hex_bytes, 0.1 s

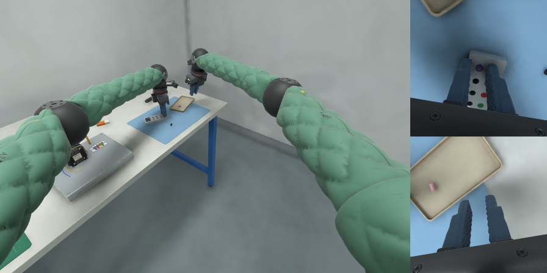R -63 499 1000, -20 96 22, 71 -1 71, 19. L -217 557 878, 0 100 0, 43 0 -90, 19. Camera 583, 0 63 77, 100 0 0

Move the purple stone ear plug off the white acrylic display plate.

800800800800800800D44800800800800800800ED4
